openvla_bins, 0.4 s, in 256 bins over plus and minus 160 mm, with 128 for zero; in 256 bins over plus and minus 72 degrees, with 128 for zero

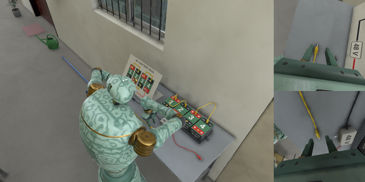R 116 253 1467, 23 84 49, 77 -47 44, 41. L -117 59 1670, -29 35 89, 77 -48 43, 41. Base. Camera 1265, -3 -71 -70

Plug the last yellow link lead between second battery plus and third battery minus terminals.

128 133 129 128 128 127 94 127 133 130 128 128 128 94 128 128 128
